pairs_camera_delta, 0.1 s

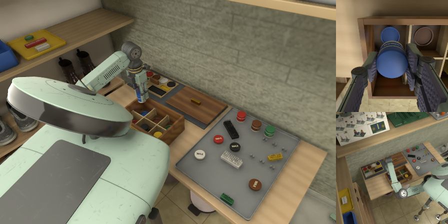R -137 -85 1138, 8 73 68, 76 40 -51, 41. Base. Camera 864, -8 -72 -69

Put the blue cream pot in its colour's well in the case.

position x=-1 y=+8 z=+12 rotation rx=+0.2 ry=-0.2 rz=+0.1 grip=-9
